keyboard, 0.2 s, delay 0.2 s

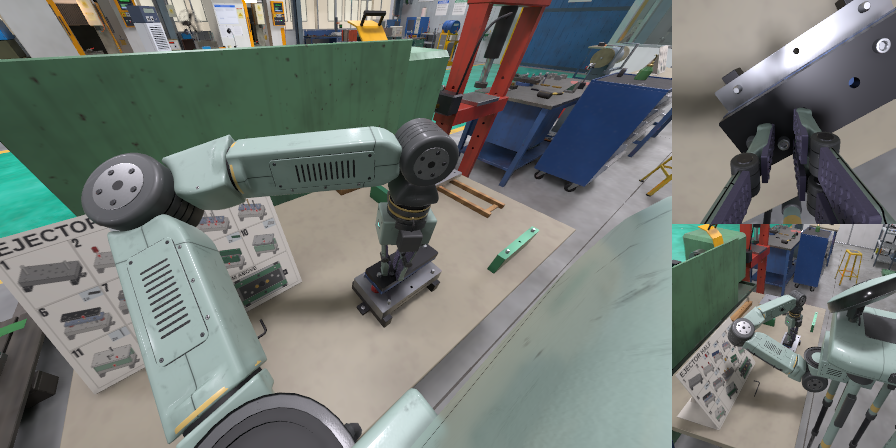R 115 374 279, 1 100 -1, 100 -1 2, 15. Base. Camera 504, 0 67 74, 100 0 0

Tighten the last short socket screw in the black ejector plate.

> e1 x7
